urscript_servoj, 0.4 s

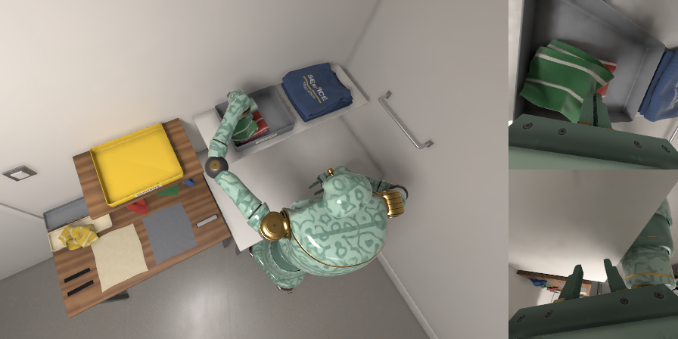R joints 17 48 -56 103 93 -63 102, 280 -144 861, -10 60 -79, -84 -48 -26, 39. L joints 99 38 -81 72 129 -99 85, 590 211 1259, 22 -31 -92, 29 -88 37, 3. Torso joints 468. Base. Camera -127 421 2344, 37 -15 -92, -20 -98 7
servoj([0.2922, 0.8320, -0.9746, 1.7963, 1.6276, -1.0910, 1.7886]) # right
rq_move(165) # right
servoj([1.7227, 0.6586, -1.4140, 1.2531, 2.2485, -1.7349, 1.4817]) # left
rq_move(248) # left
set_torso([0.468])
set_base([0.000, 0.000, 0.0000])

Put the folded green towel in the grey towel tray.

servoj([1.6602, 0.6269, -1.4028, 1.2577, 2.1781, -1.6375, 1.4612]) # left
rq_move(247) # left
set_base([0.000, 0.000, -0.0002])
